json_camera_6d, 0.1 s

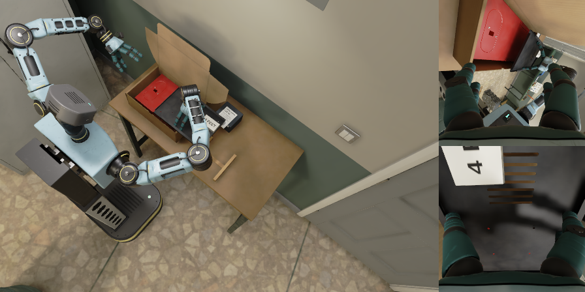R -150 -149 1497, -10 37 92, -62 70 -35, 112, tips 19 -86 121, 19 84 121, -19 84 121, -19 -86 120. L -427 -401 1438, 59 65 48, 75 -22 -62, 112, tips 19 66 131, 19 -66 131, -19 -66 131, -19 67 131. Base. Camera 1486, 10 -38 -92
{"right": {"position": [-0.150, -0.149, 1.497], "rotation": [0.776, 0.609, -0.163, -0.623, 0.699, -0.352], "gripper": 0.112, "thumb": [0.019, -0.086, 0.121], "index": [0.019, 0.084, 0.121], "middle": [-0.019, 0.084, 0.121], "ring": [-0.019, -0.086, 0.120]}, "left": {"position": [-0.427, -0.401, 1.438], "rotation": [0.296, -0.728, 0.618, 0.754, -0.219, -0.619], "gripper": 0.112, "thumb": [0.019, 0.066, 0.131], "index": [0.019, -0.066, 0.131], "middle": [-0.019, -0.066, 0.131], "ring": [-0.019, 0.067, 0.131]}, "base": [0.000, 0.000, 0.000]}

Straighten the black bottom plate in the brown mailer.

{"right": {"position": [-0.108, -0.112, 1.483], "rotation": [0.775, 0.609, -0.170, -0.625, 0.696, -0.355], "gripper": 0.112, "thumb": [0.018, -0.105, 0.099], "index": [0.019, 0.118, 0.072], "middle": [-0.019, 0.118, 0.071], "ring": [-0.019, -0.118, 0.072]}, "left": {"position": [-0.386, -0.368, 1.472], "rotation": [0.384, -0.820, 0.425, 0.763, 0.023, -0.646], "gripper": 0.112, "thumb": [0.019, 0.066, 0.131], "index": [0.019, -0.066, 0.131], "middle": [-0.019, -0.066, 0.131], "ring": [-0.019, 0.066, 0.131]}, "base": [0.000, 0.000, 0.000]}
